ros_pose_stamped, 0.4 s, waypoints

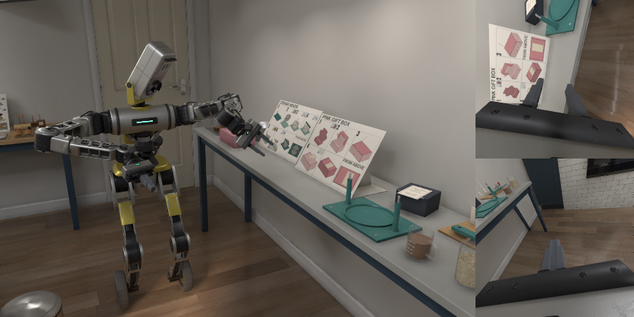R 558 -71 108, 85 32 -42, 36 -93 0, 0. L 596 378 210, 19 75 -64, -6 -64 -76, 44. Base. Camera 1872 -299 632, -87 38 -31, 40 92 -1
right_pose: {position: {x: 0.5582, y: -0.0713, z: 0.1078}, orientation: {x: -0.829, y: -0.153, z: -0.528, w: 0.097}}
right_gripper: {position: 0.0000}
left_pose: {position: {x: 0.5963, y: 0.3781, z: 0.2097}, orientation: {x: -0.903, y: 0.065, z: -0.074, w: 0.418}}
left_gripper: {position: 0.0436}
base: {forward: 0.0000, left: 0.0000, turn_left: 0.000}

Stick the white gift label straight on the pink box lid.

right_pose: {position: {x: 0.5587, y: -0.0711, z: 0.1074}, orientation: {x: -0.830, y: -0.153, z: -0.528, w: 0.097}}
left_pose: {position: {x: 0.5959, y: 0.3788, z: 0.2085}, orientation: {x: -0.903, y: 0.065, z: -0.074, w: 0.418}}
base: {forward: 0.1265, left: 0.0042, turn_left: 0.066}
